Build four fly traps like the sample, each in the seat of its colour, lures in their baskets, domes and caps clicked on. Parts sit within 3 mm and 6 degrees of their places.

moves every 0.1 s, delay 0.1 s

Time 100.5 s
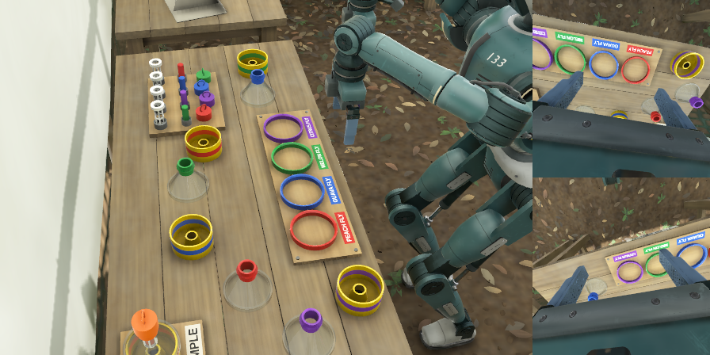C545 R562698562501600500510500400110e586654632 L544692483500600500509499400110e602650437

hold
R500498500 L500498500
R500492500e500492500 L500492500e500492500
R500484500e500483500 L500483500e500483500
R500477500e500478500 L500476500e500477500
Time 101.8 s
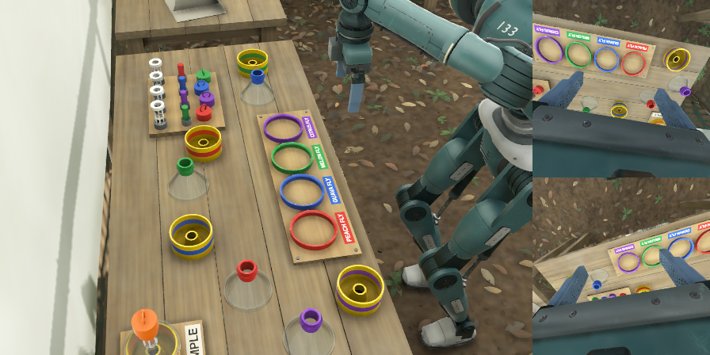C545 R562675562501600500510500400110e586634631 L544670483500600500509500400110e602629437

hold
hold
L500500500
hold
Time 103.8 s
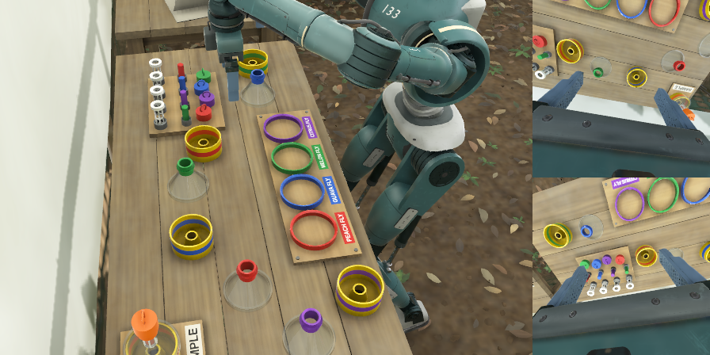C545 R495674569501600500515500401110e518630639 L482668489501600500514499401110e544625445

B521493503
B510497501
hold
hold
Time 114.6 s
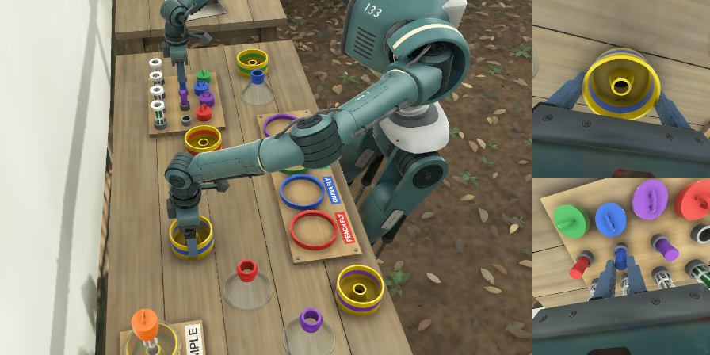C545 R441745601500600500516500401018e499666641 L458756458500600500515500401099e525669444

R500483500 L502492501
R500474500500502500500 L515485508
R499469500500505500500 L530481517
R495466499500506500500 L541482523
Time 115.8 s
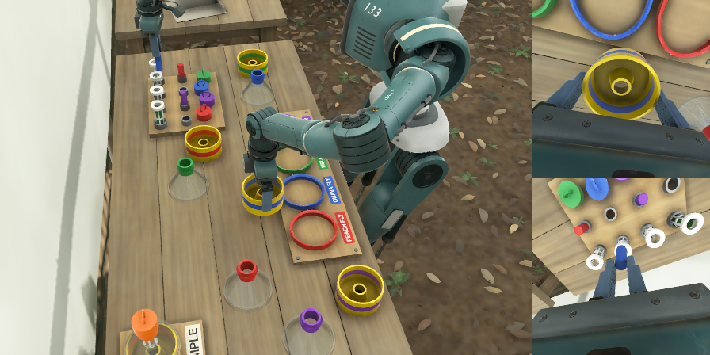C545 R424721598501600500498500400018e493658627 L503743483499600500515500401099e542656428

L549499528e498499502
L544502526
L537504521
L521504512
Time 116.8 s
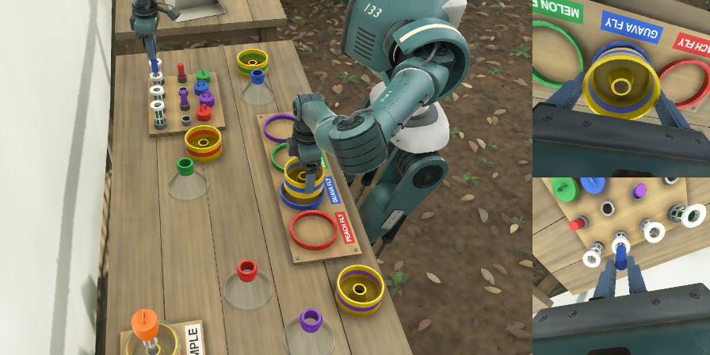C545 R422722598500600500497500400018e492660622 L527744495500600500515500401099e541658428

R499511501 L498514499
R499516501 L498516499
R499518500 L500515500
R500522500 L500513500
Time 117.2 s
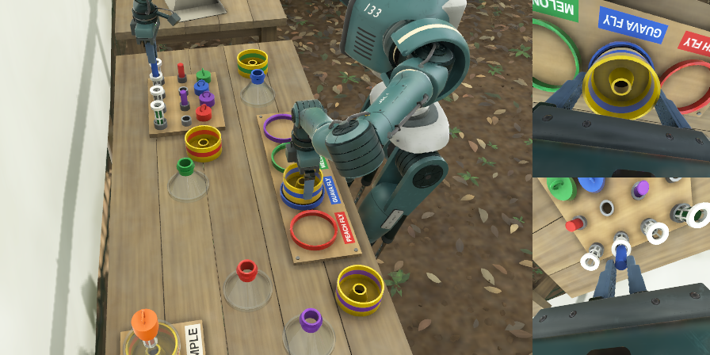C545 R421727598500600500497500400018e492662621 L526749495500600500515500401099e540660429

R500526500 L500510500e503514498
R500524500 Le504512498
R500519499
R500510500
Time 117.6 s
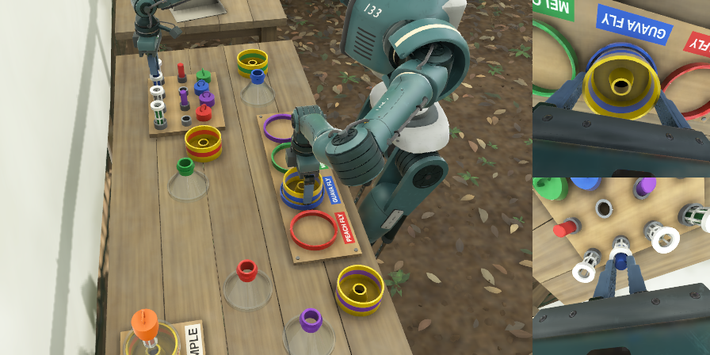C545 R421737598500600500497500400018e492667619 L526752495500600500515500401099e541665429

hold
hold
hold
R500499500500500500540 L500501499500500500511
R500499500500500500540 L500500499
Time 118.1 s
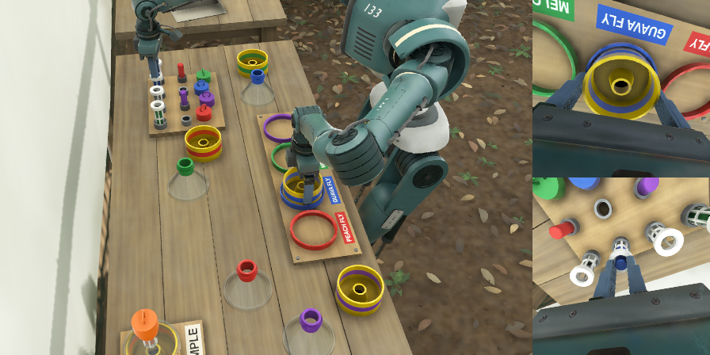C545 R421739598500600500497500400018e492669619 L526752495500600500515500401099e541665429

R500499500500500500540 L500499500
R500499500500500500540 L500496501
R500498500500500500540 L500486501
R501497501500500500540 L498476501
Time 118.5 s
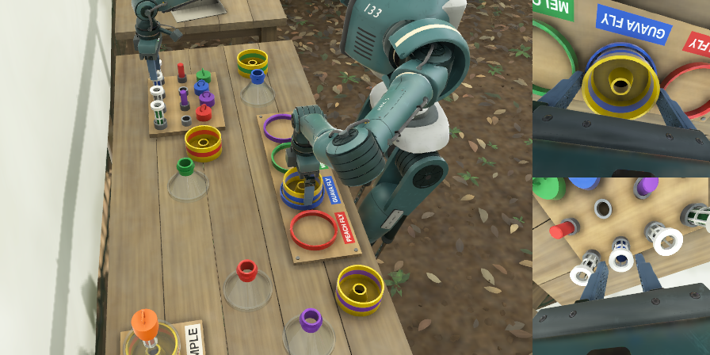C545 R421738598500600500497500400047e492668619 L526752495500600500515500401110e541665429

R512493508500500501540 L488476508
R525490516500501501540 L477482516
R535492523500501500536e517481556 L467488522
R542496525 L461492526
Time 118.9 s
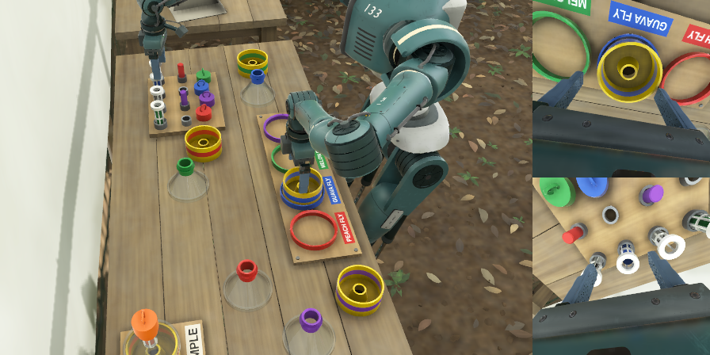C545 R427736601499600500496500400083e494665630 L521743498500600500515500401110e538660431

R546499526 L459495527
R546500527 L458497528
R546502528 L458498528
R546504527 L458499528e475500534
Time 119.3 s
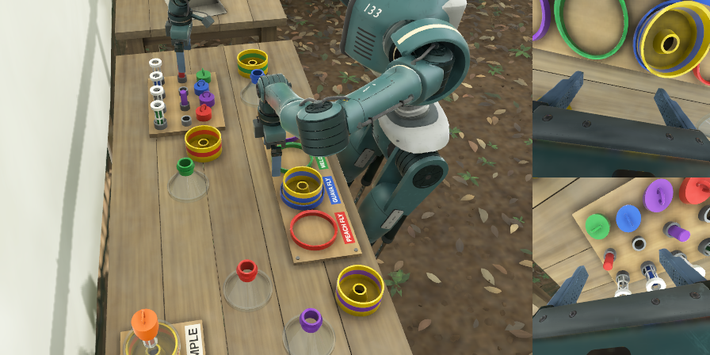C545 R445734612499600500496500400110e506660652 L504741510500600500515500401110e526659443

R546505528 L457500528
R546505528 L457500528
R546507528 L458502527
R545507527 L458502527
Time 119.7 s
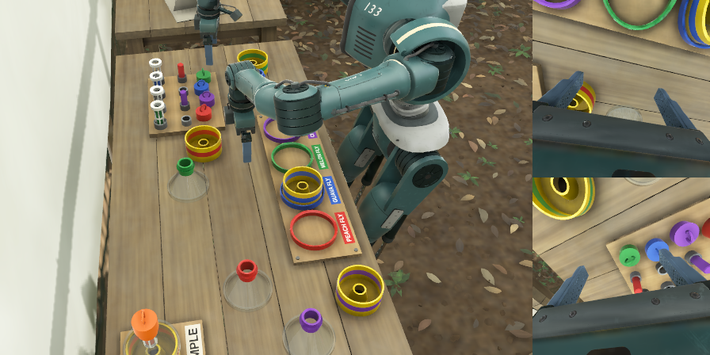C545 R465736623499600500496500400110e522660667 L487740522500600500515500401110e516661458

R545509527 L458503527
R545511527 L459504527
R540514523 L462506525
R532517519 L467508521
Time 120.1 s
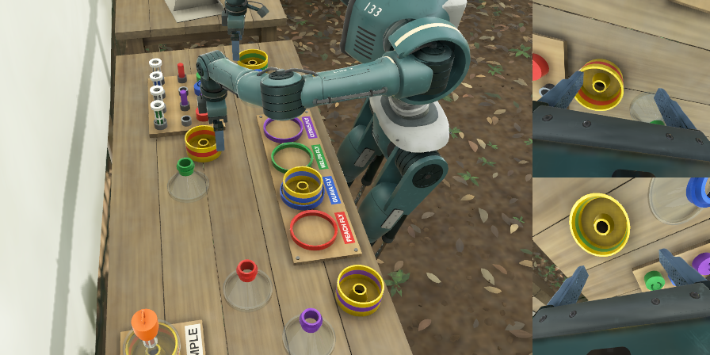C545 R485739634499600500496500400110e541662678 L469742534501600500515500401110e510665475

R519513511 L479507512
R508506504 L492504504
hold
hold
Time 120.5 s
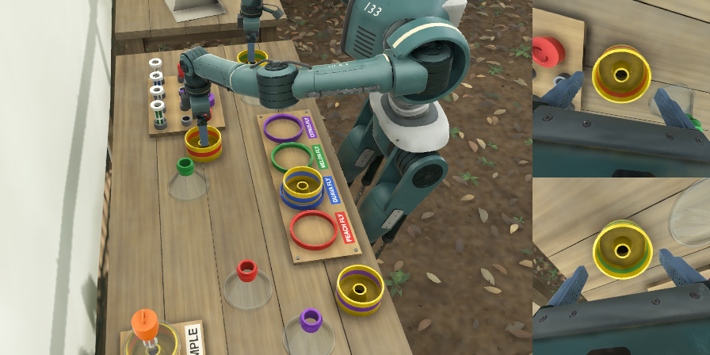C545 R494744639500600499496499400110e550663681 L460744541500600500515500401110e509669487

hold
hold
R500509499 L499511499
R500518498501499500500 L499523499
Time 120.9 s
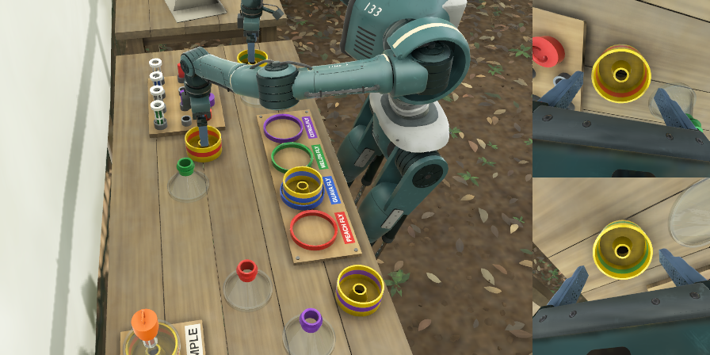C545 R494745639500600500496500400110e550663681 L460744541500600500515500401110e509669487

R500520498 L500529500
R500517499500500500500 L499526500
R500516500 L500516500
R500515500
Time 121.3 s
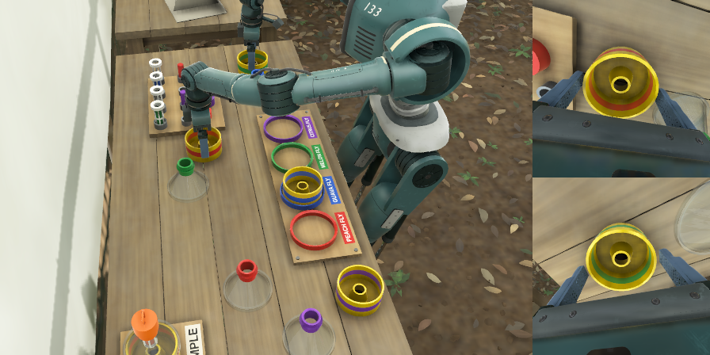C545 R494753638500600500496500400110e547664680 L460756540500600500515500401110e509675489

R500510500 L500500500
hold
hold
hold
R500500500500500500486 L500500500500500500486
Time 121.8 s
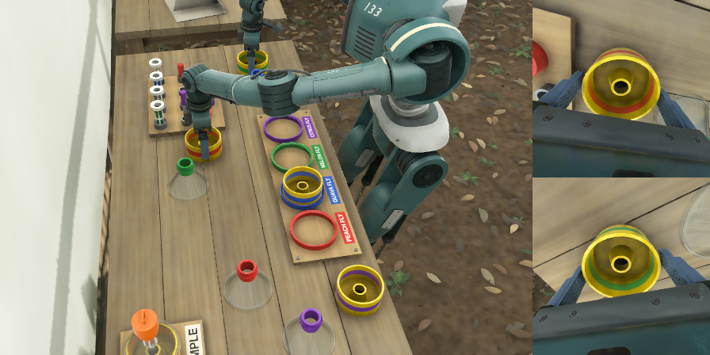C545 R494756638500600500496500400110e545665679 L460756540500600500515500401110e509676490

hold
hold
hold
R500492499 L500498500
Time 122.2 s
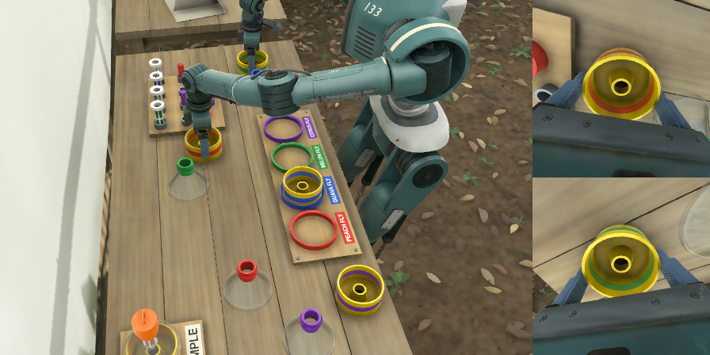C545 R494756638500600500496500400099e545665679 L460756540500600500515500401099e509676490

R501479499500500500496 L500495500500500500496
R502465494 L504488495500499500500
R504454487500501500500 L513480486500498500500
R506453476500502500500 L522476477500496500500
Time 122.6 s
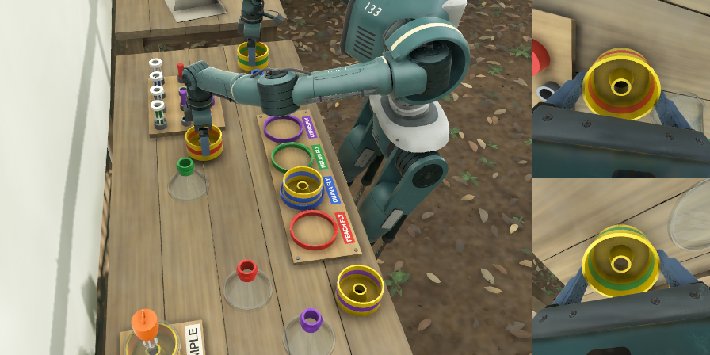C545 R495746636500600500496500400099e548664680 L461753539500600500516500401099e509674488

R509458466500502500500 L529477470500496500500
R511467457500502500500 L532481467500496499500
R512475451500502500500 L533484465500495499500
R513484447499502499500e480499493 L534486464500495499500e517482457
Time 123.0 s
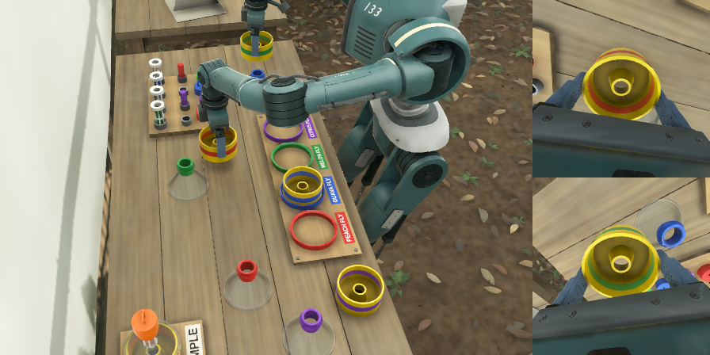C545 R498729621499600501493501400099e546662679 L473743526500600500522500402099e512666469

R514490446499502500500 L534488464500496499500
R515496444500502499500 L534489465500495499500
R513499444500502500500 L534490464500495499500
R514503444499502500500 L535491463500495500500
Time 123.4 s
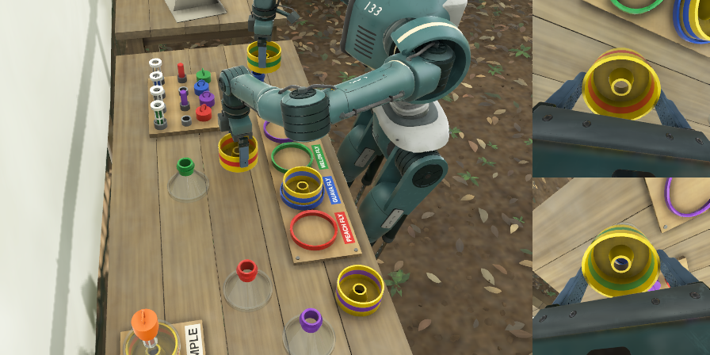C545 R504725599500600501491501400099e528663671 L487738511500600500529500404099e520659451

R515505445499502500500 L535491464500496500500
R514507445499502500500 L535493464499496499500
R514509445499502500500 L535494464499495499500
R514511446499502500500 L535496463500495499500
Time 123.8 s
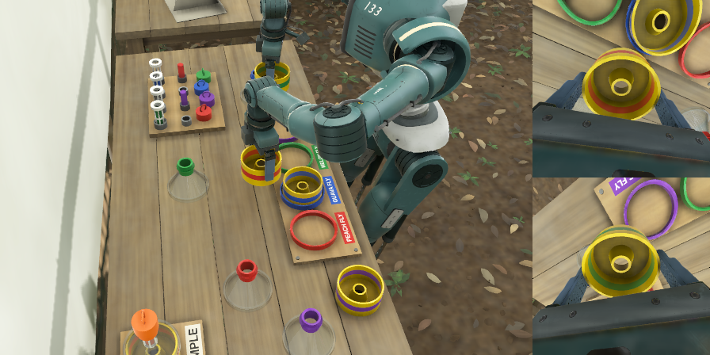C545 R510728572500600500487500401099e503668646 L504734493500600500536500407099e538656431

R515512446500502500500 L535497463500496500500
R515513446500502500500 L535499463500496500500
R515515447499502500500e479463429 L535501464500495499500
R514517448499502500500 L534505464500495499500e555505483
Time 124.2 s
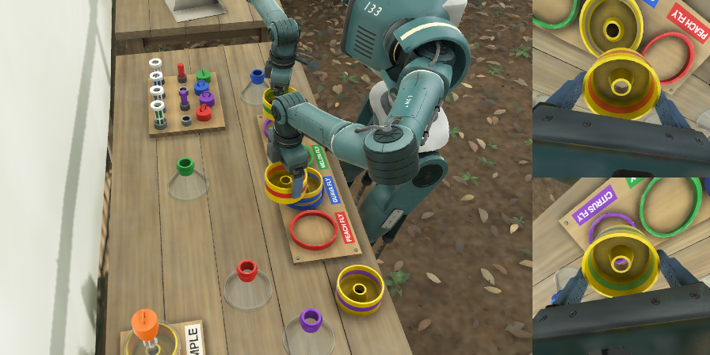C545 R515733552500600501485501401099e494673627 L516734479499600500541501409099e554657421

R512517450 L534510464499496500500
R514519453499502499500 L529516470499496500500
R511520459 L522524478499496499500
R507515471499501500500 L513522487
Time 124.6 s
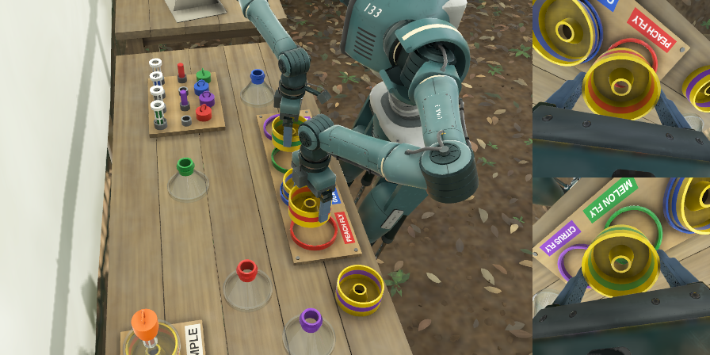C545 R520741532500600501481501402099e491667600 L529739466500600500547500412099e578661415

R503507486 L505512495500499500500
hold
hold
hold
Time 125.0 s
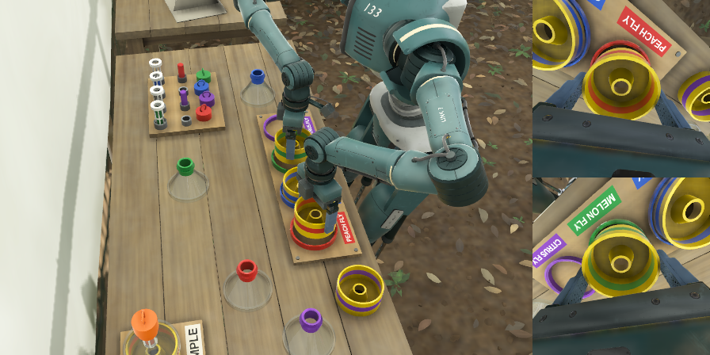C545 R522744526500600500481500402099e492670592 L531744463500600500548500412099e582663414

R499507503 L499507500
R499512505 L499514500
R499510504 L500518500
R500505501 L500516500
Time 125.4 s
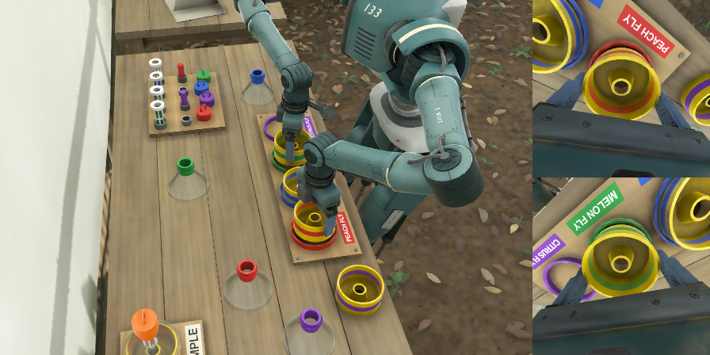C545 R521747527500600500481500402099e492672593 L531748463500600500548500412099e580663414

R500508500 L500513501e495505501
R500512500 L500509500e499505500
R500512500 L500504500e501504500
R500509500
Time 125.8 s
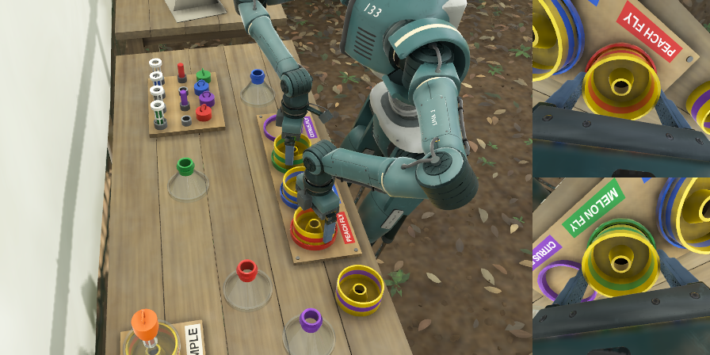C545 R521751528500600500481500402099e492674593 L531753464500600500548500412099e578665415

R500505500 L500500500
hold
hold
R500501500500500500511 L500500500500500500511
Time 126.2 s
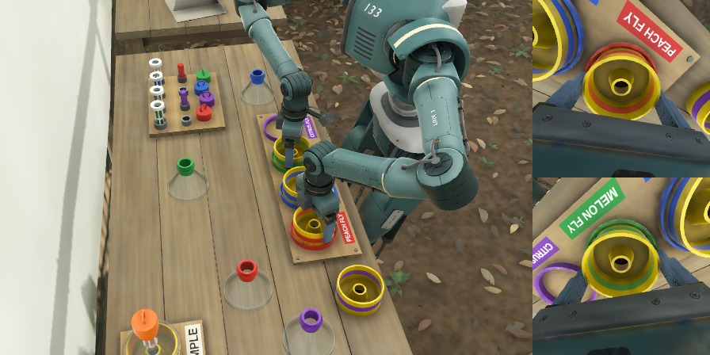C545 R521753527500600500481500402099e492675592 L531753464500600500548500412099e578665415

hold
hold
hold
R500492500 L500492500
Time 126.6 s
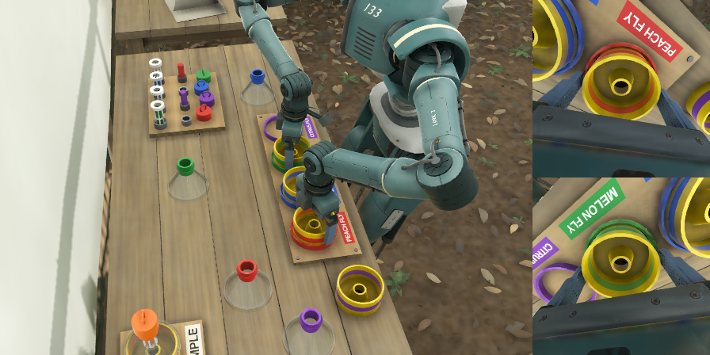C545 R521753527500600500481500402110e492675592 L531753464500600500548500412110e578665415

R500479500 L500479500
R493472505 L493472504
R480475514 L480475510
R467483523 L467482516
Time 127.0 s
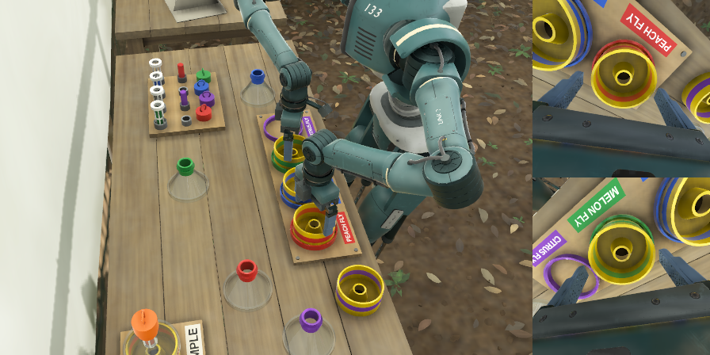C545 R518744530500600500481500402110e491669597 L528743465500600500548500412110e577663415

R460489528 L459487520
R457492529 L457490522e449493512
R456493530 L456491522e450491517
R456494531 L455493521
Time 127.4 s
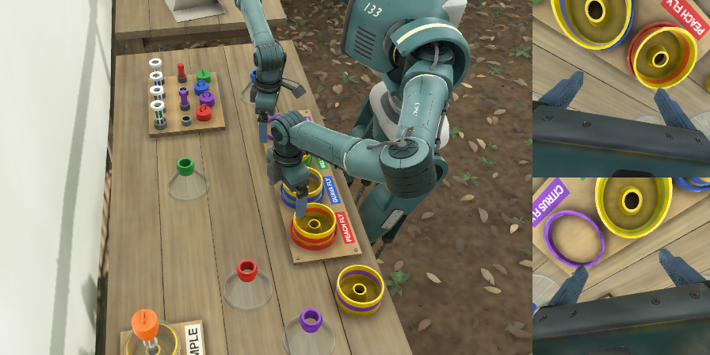C545 R503740541500600500481500402110e490666610 L512739473500600500548500412110e561662418

R456496531 L455494521
R456496530 L456494522
R456496530 L456495522
R456497530 L456496521
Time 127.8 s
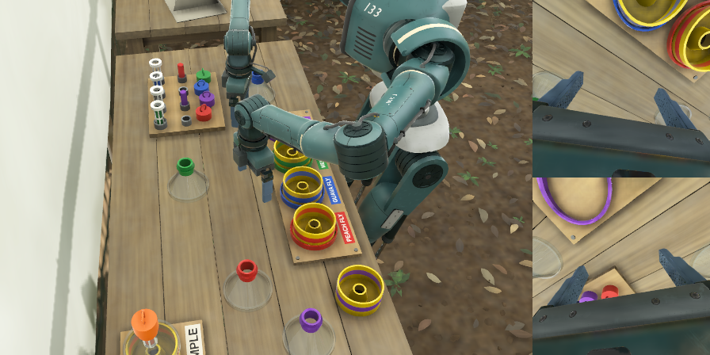C545 R484738554500600500481500402110e493663624 L493736483500600500548499412110e543660427

R456498531 L456496521
R456499531 L456496521
R456499531 L456497521
R457500530 L456498521
